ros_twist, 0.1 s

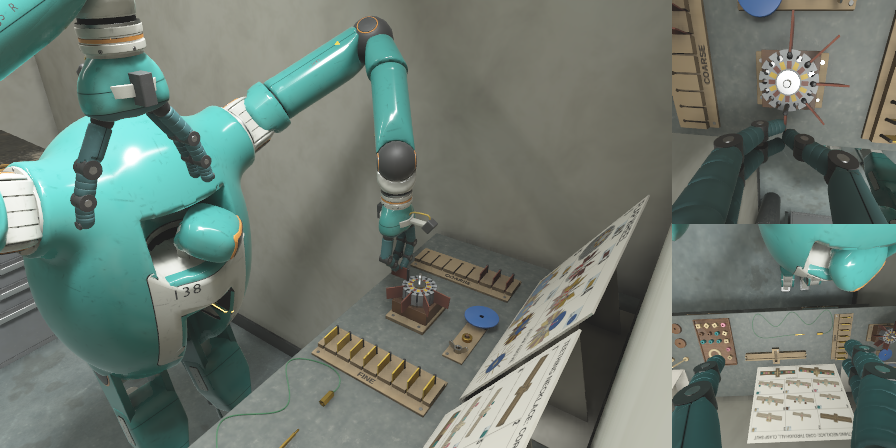R 270 -140 436, 0 1 -100, 0 100 1, 126, tips 0 -75 146, 12 74 147, -12 74 147. L 328 332 102, 0 9 -100, -2 -100 -9, 0, tips 0 7 144, 12 -6 146, -12 -6 146. Base. Camera 742 -399 660, -54 69 -48, 79 61 -2

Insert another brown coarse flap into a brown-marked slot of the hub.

right_twist: {linear: {x: 0.000, y: 0.000, z: 0.000}, angular: {x: 0.00, y: 0.00, z: 0.00}}
right_gripper: {position: 0.126}
right_thumb: {thumb_x: 0.000, thumb_y: 0.000, thumb_z: 0.000}
right_index: {index_x: 0.000, index_y: 0.000, index_z: 0.000}
right_middle: {middle_x: 0.000, middle_y: 0.000, middle_z: 0.000}
left_twist: {linear: {x: 0.002, y: 0.006, z: -0.017}, angular: {x: 0.00, y: 0.00, z: 0.00}}
left_gripper: {position: 0.000}
left_thumb: {thumb_x: 0.000, thumb_y: 0.000, thumb_z: 0.000}
left_index: {index_x: 0.000, index_y: 0.000, index_z: 0.000}
left_middle: {middle_x: 0.000, middle_y: 0.000, middle_z: 0.000}
cmd_vel: {linear: {x: 0.000, y: 0.000}, angular: {z: 0.00}}
